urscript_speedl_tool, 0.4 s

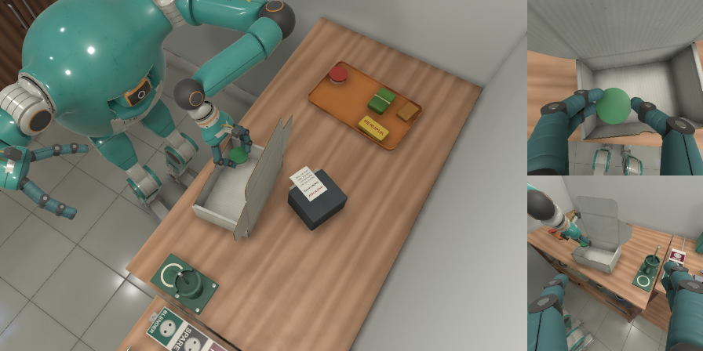R -404 779 366, 84 54 1, 1 1 -100, 126, tips 0 -75 146, 12 74 147, -12 74 147. L -79 971 527, 42 89 -18, -55 9 -83, 40, tips 0 29 145, 12 -23 146, -12 -32 147. Base. Camera 1904, -1 90 43, 100 1 0

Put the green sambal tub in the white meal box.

speedl(in_tool([0.000, 0.000, 0.000, 0.00, 0.00, 0.00]), a=5) # right
rq_move(0) # right
set_thumb([0.000, 0.000, 0.000]) # right
set_index([0.000, 0.000, 0.000]) # right
set_middle([0.000, 0.000, 0.000]) # right
speedl(in_tool([-0.006, 0.012, 0.009, 0.00, 0.00, 0.00]), a=5) # left
rq_move(205) # left
set_thumb([0.000, 0.000, 0.000]) # left
set_index([0.000, 0.000, 0.000]) # left
set_middle([0.000, 0.000, 0.000]) # left
set_base([0.000, 0.000, 0.000])
